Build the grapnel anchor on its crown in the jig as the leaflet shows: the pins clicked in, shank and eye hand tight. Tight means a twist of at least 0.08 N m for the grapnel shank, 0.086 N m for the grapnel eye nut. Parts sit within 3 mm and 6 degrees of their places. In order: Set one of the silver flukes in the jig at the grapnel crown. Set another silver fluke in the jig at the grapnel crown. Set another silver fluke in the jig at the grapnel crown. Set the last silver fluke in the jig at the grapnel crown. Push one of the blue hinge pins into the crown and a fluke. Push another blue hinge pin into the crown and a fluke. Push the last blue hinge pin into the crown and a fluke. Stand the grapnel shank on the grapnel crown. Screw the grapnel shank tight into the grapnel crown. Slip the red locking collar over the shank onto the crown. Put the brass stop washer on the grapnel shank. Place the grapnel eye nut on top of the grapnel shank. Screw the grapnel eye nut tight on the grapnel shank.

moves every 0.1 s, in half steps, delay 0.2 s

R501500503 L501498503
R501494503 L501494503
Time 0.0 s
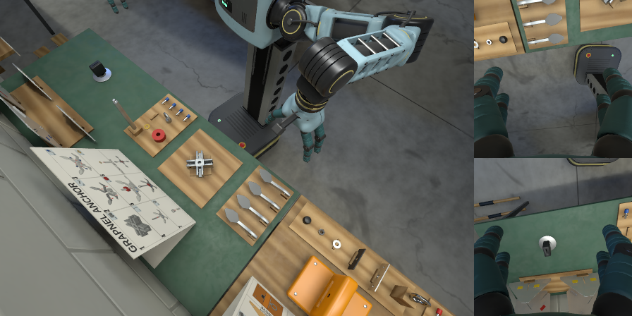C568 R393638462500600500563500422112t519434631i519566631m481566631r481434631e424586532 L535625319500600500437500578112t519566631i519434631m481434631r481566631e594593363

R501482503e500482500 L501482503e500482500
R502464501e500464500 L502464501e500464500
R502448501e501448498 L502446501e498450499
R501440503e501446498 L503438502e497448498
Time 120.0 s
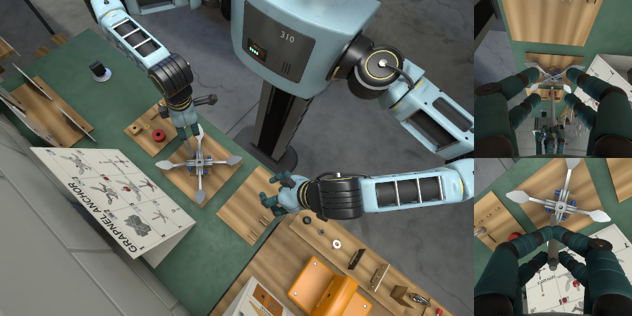C568 R469649335499600501533501405000t519495629i519505630m481513631r481487630e422597397 L525650289463589528441500420030t518523631i519477631m481476631r481523631e620602290

R507522500
hold
hold
R501498503
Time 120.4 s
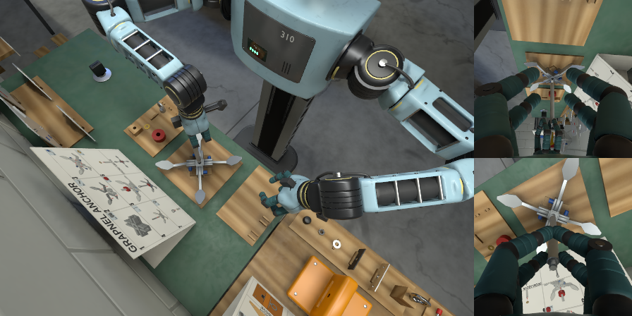C568 R473653333499600500540501408000t519495629i519505630m481513631r481487630e424599391 L525650289463589527441500420030t518523631i519477631m481476631r481523631e620602290

hold
hold
hold
hold
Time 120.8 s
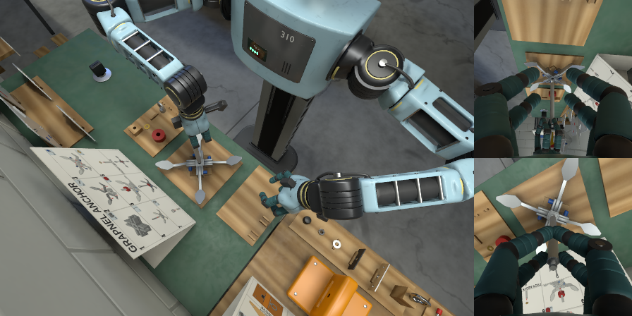C568 R474653332500600500540500408000t519495629i519505630m481513631r481487630e424599391 L525650289463589528441500420030t518523631i519477631m481476631r481523631e620602290

hold
hold
hold
R500500504
R500502504
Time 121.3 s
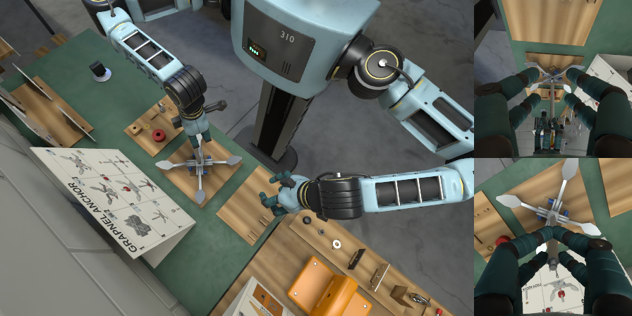C568 R473653332500600500540500408000t519495629i519505630m481513631r481487630e424599391 L525650289463589528441500420030t518523631i519477631m481476631r481523631e620602290

R500504504
R499504502
R499506502
R501506503
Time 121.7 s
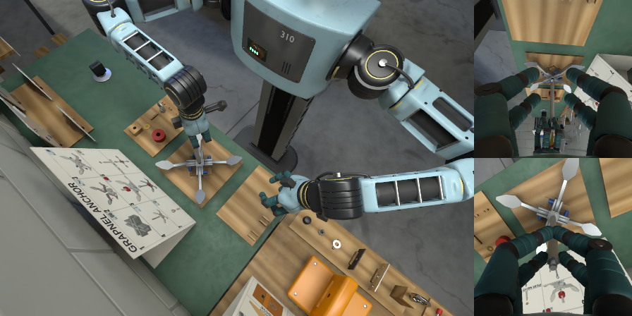C568 R473654333500600500540500408000t519495629i519505630m481513631r481487630e424599391 L525650289463589528441500420030t518523631i519477631m481476631r481523631e620602290

R501506503
R501506503
R501506503
R500506504
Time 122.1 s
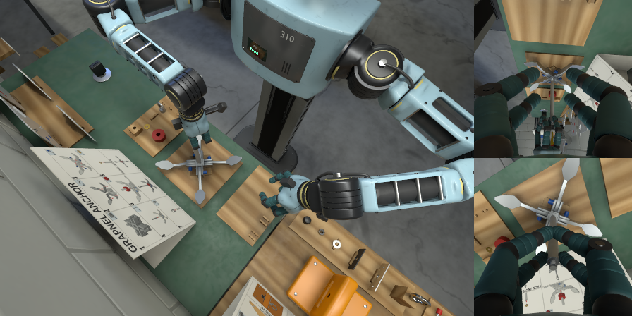C568 R473656333500600500540500408000t519495629i519505630m481513631r481487630e424600391 L525650289463589528441500420030t518523631i519477631m481476631r481523631e620602290

R500506504
R500504504498500499500
hold
hold
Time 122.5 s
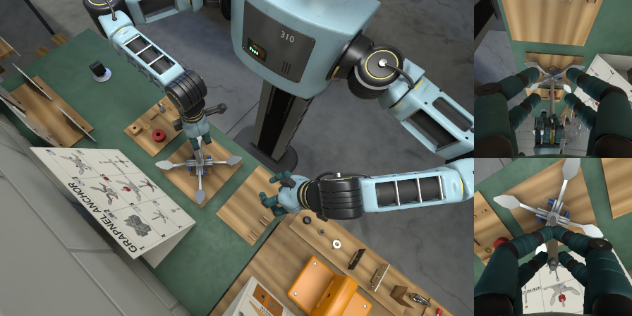C568 R473657333500600500540500408000t519495629i519505630m481513631r481487630e424601391 L525650289463589528441500420030t518523631i519477631m481476631r481523631e620602290

hold
R501504498500524500500
R503504495500552500500
R502504489500588500500
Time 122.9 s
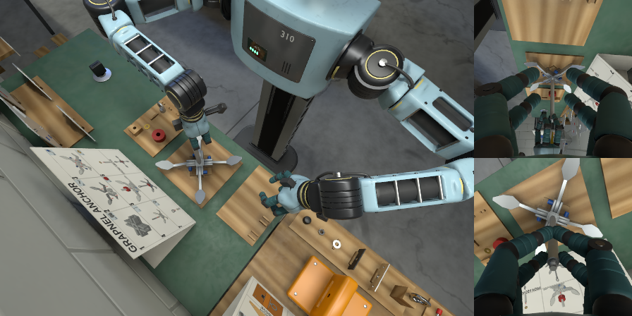C568 R473657333500600499540499408000t519495629i519505630m481513631r481487630e424601391 L525650289463589528441500420030t518523631i519477631m481476631r481523631e620602290

R500502484500614500500
R497502482500632500500r500529483
R492502482498638499500
R489502484498640499500e504502493
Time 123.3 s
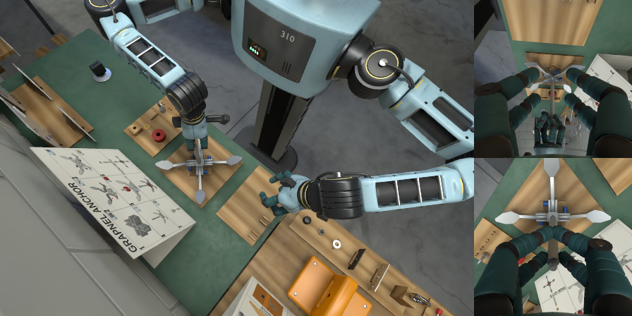C568 R474657331499600500496500400000t519495629i519505630m481513631r481487630e425601389 L525650289463589527441500420030t518523631i519477631m481476631r481523631e620602290

R485502486498640499500e502502497
R482504492498640499500e498498503
R480502495498640499500e496500507
R479502500500640500500e494502510
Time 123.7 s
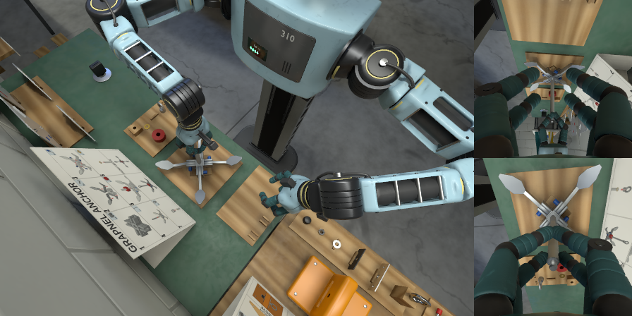C568 R472657327499600500422500438000t519495629i519505630m481513631r481487630e426602388 L525650289463589528441500420030t518523631i519477631m481476631r481523631e620601290

R479502504500640500500 Le498500499
R481504509499640502500
R481504512499640502500
R485502517500638500500
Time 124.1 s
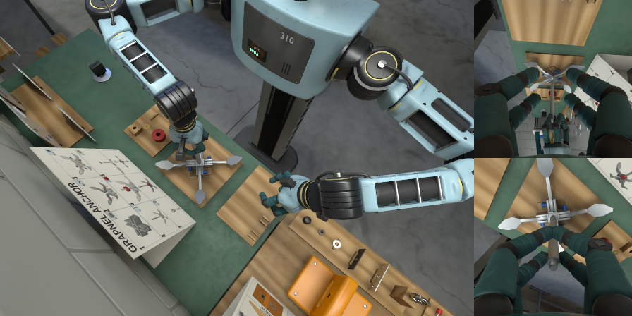C568 R468657326500600501402500519000t519495629i519505630m481513631r481487630e425602389 L525650289463589527441500420030t518523631i519477631m481476631r481523631e620602290

R488502521500638500500
R491502523500638500500
R496502523500640500500
R500502523500640500500
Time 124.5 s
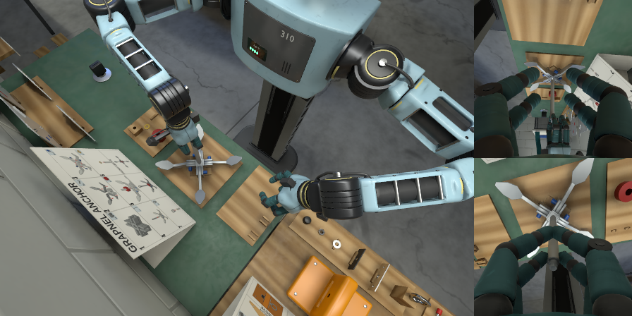C568 R465657328500600500450500587000t519495629i519505630m481513631r481487630e423602393 L525650289463589528441500420030t518523631i519477631m481476631r481523631e620602290

R505502524502640501500
R510504522502638501500
R514504520502638501500
R516502516500638500500
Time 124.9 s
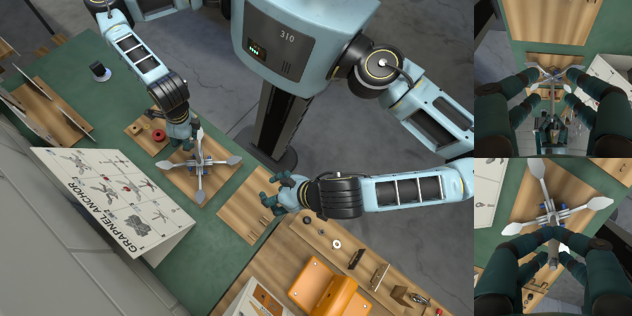C568 R465657332501600500533500594000t519495629i519505630m481513631r481487630e422603396 L525650289463589528441500420030t518523631i519477631m481476631r481523631e620602290

R520502514500640500500
R521504508501640498500
R521502503501636498500
R518502501501614498500
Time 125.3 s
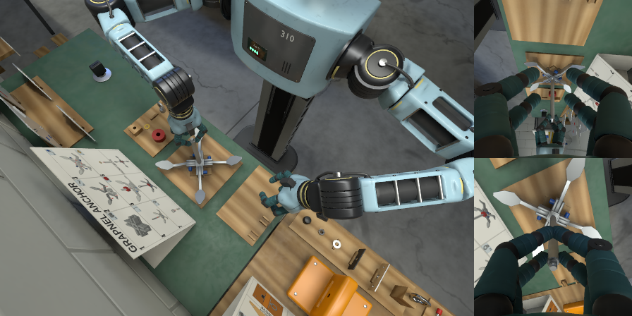C568 R467657335500600499593500537000t519495629i519505630m481513631r481487630e422604397 L525650289463589528441500420030t518523631i519477631m481476631r481523631e620602290

R514502499502588501500
R509502501502552501500
R504502500500524500500
hold
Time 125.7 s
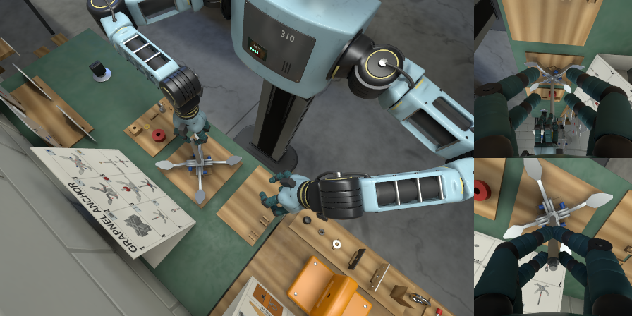C568 R471657335500600499594500466000t519495629i519505630m481513631r481487630e423606395 L525650289463589528441500420030t518523631i519477631m481476631r481523631e620602290

hold
hold
R501502503501502498500t500516491
Rt500509494i500482489m500478489r500522489
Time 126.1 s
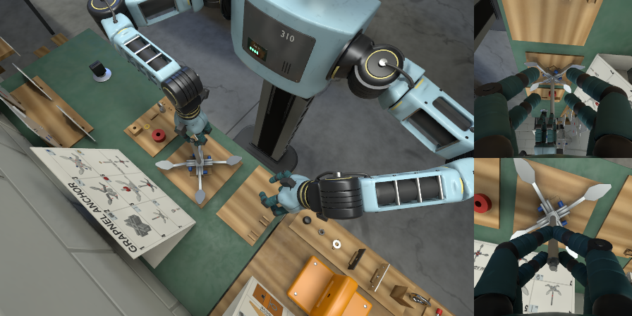C568 R471657335500600499590500456000t519495629i519505630m481513631r481487630e423606395 L525650289463589527441500420030t518523631i519477631m481476631r481523631e620602290

R501502503500500500500t500497500i500499498m500493497r500507497
R499502502500492500500t500488501i500512501m500504500r500496500
R495502504500472500500t500488502i500514502m500506501r500494501
R493502505500448500500m500506501r500494501
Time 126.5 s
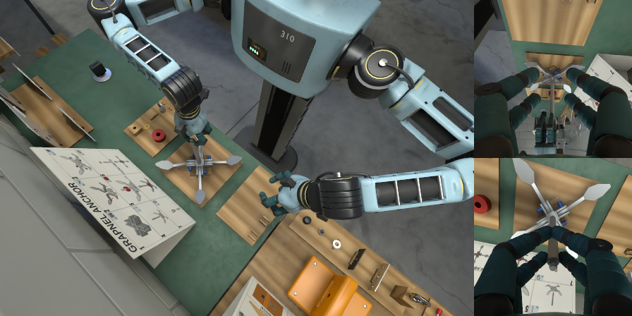C568 R471657335500600499589500455000t519492629i519505629m481514631r481486630e423606395 L525650289463589528441500420030t518523631i519477631m481476631r481523631e620602290

R488500505500414500500r500496501
R484498504500386500500m500501500r500499500e495486509
R479498500500370500500
R479498497500364500500
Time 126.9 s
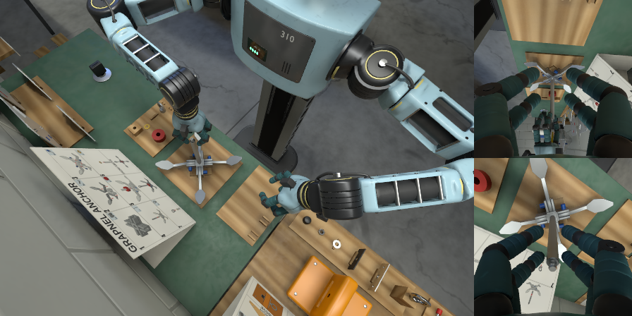C568 R470658335500600500600499491020t519482631i519518631m481519631r481481631e423606396 L525650289463589528441500420030t518523631i519477631m481476631r481523631e620602290

R482498492500362500500
R484500488499360502500
R489500484499360502500
R491498483499360502500
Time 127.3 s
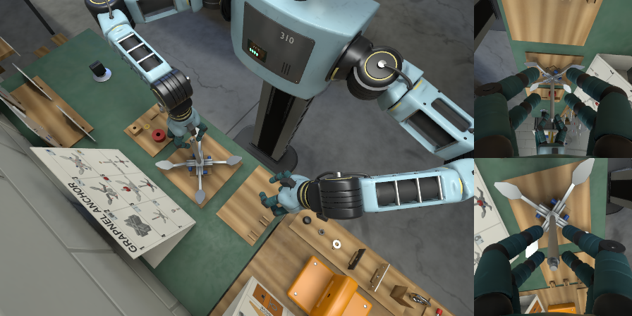C568 R466658334501600500573499568021t519481631i519518631m481519631r481481631e422604397 L525650289463589527441500420030t518523631i519477631m481476631r481523631e620602290

R497498482500362500500
R501498482498362499500e507492483
R506498482498360499500e507490481
R509498484497360501500e508490482 Le498498499
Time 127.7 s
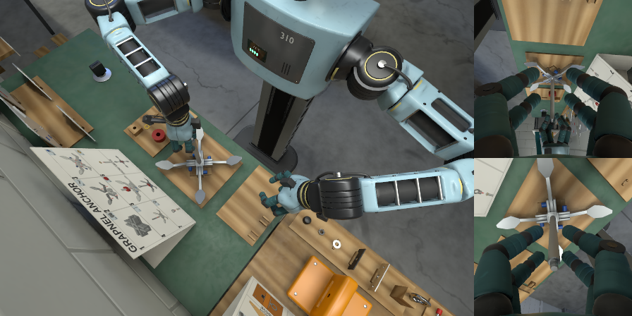C568 R465658330500600501495499600021t519481631i519518631m481519631r481481631e423604395 L525650289463589527441500420030t518523631i519477631m481476631r481523631e620602290

R514500488497360501500
R518498490498362499500
R520500493500362500500
R521498496500362500500
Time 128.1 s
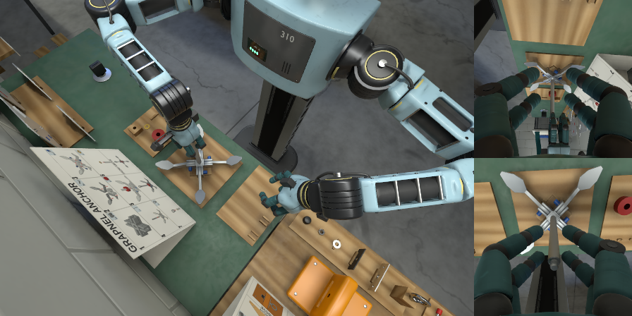C568 R467657327500600500421500561021t519481631i519518631m481519631r481481631e424602391 L525650289463589528441500420030t518523631i519477631m481476631r481523631e620602290

R520498502498362499500
R521500508498360499500
R521500512498360499500
R517498515500362500500
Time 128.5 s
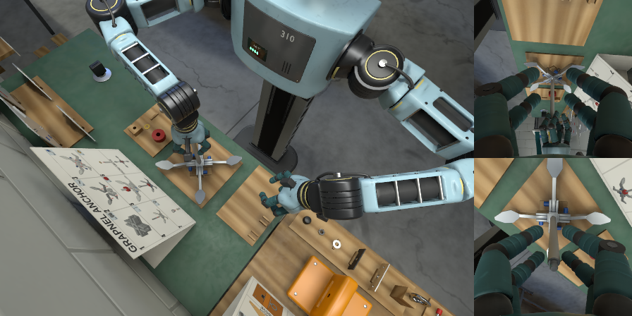C568 R470657326500600500402500480021t519481631i519518631m481519631r481481631e426602388 L525650289463589528441500420030t518523631i519477631m481476631r481523631e620602290

R513498517500362500500
R511498520500362500500
R505498524501362498500
R502498524502364501500
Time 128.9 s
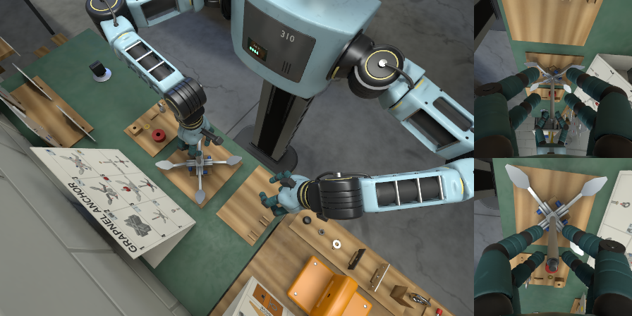C568 R473657328500600500452499412021t519481631i519518631m481519631r481481631e426602388 L525650289463589528441500420030t518523631i519477631m481476631r481523631e620602290

R500498521502384501500
R498500515500412500500
R497500510500448500500
hold
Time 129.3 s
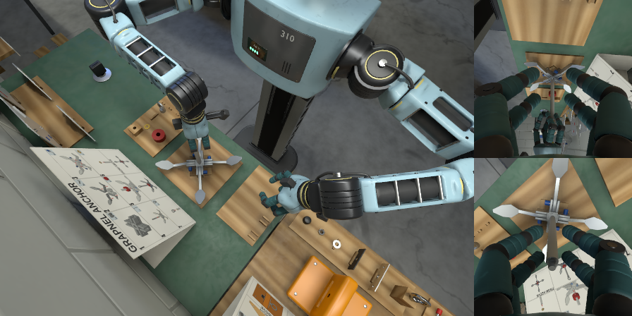C568 R474657332500600500528500404021t519481631i519518631m481519631r481481631e425602390 L525650289463589528441500420030t518523631i519477631m481476631r481523631e620602290

hold
hold
hold
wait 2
R500500504
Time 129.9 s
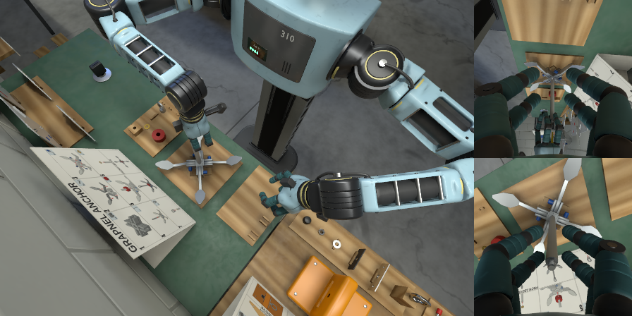C568 R473657332500600500543500410021t519481631i519518631m481519631r481481631e424602391 L525650289463589528441500420030t518523631i519477631m481476631r481523631e620602290

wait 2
Rt500505500i500495500m500495500r500505500
hold
Rt500505500i500495500m500495500r500505500
Rt500505500i500495500m500495500r500501500
Rt500505500i500495500m500494500r500499500
Rt500505500i500495500m500499500
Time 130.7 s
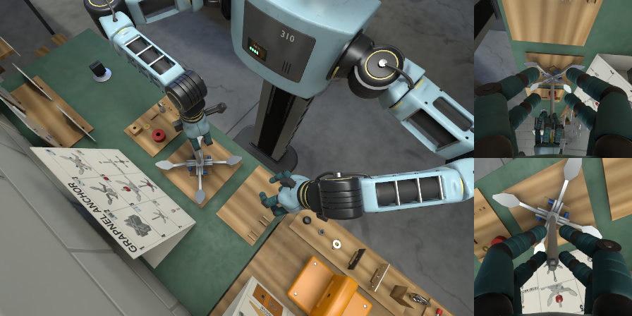C568 R473657333500600500543500410012t519486631i519514631m481515631r481484631e424602391 L525650289463589528441500420030t518523631i519477631m481476631r481523631e620602290

Rt500505500i500495500m500500499
Rt500505500i500495500r500501500
Rt500502499i500497499m500495498r500504499
Rt500507496i500489494m500484494r500514495
